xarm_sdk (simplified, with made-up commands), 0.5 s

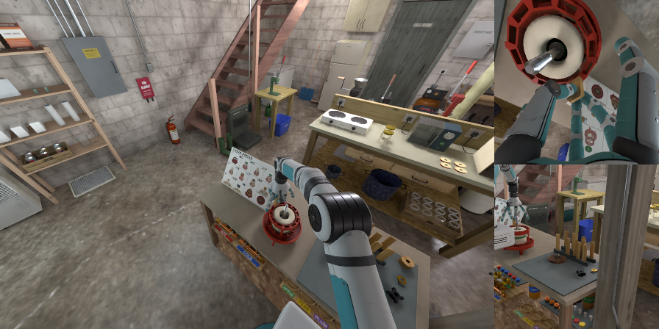R 543 485 212, 0 0 -100, 32 95 0, 7, tips 0 -13 146, 89 -29 145, 7 9 146, -7 9 146, -89 -29 145. Base. Camera 7 246 954, 57 49 -66, 65 -76 0
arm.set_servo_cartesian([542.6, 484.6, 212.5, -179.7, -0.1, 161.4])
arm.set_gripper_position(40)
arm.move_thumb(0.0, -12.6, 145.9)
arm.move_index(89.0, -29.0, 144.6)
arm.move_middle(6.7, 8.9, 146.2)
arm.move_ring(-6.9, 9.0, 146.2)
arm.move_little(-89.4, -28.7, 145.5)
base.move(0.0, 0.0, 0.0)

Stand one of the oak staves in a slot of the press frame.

arm.set_servo_cartesian([542.1, 484.5, 184.5, -179.8, -0.1, 161.4])
arm.set_gripper_position(0)
arm.move_thumb(0.0, -2.8, 140.7)
arm.move_index(89.0, -29.1, 144.5)
arm.move_middle(2.6, 1.0, 141.2)
arm.move_ring(-2.7, 1.2, 141.2)
arm.move_little(-89.4, -28.6, 145.5)
base.move(-0.1, -0.1, 0.0)
